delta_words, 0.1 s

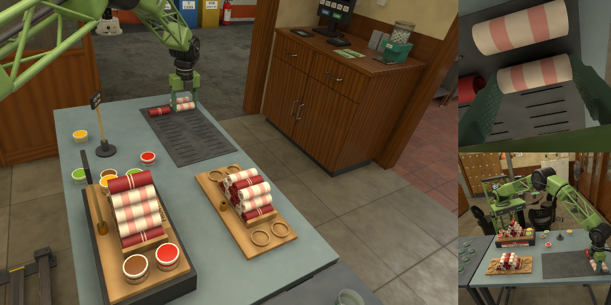R -129 575 1057, 0 100 0, 86 0 51, 77. Base. Camera 595, 6 60 80, 100 -9 0

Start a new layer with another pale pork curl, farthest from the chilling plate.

R right 1 up 4 near 2 close 2 B500500500
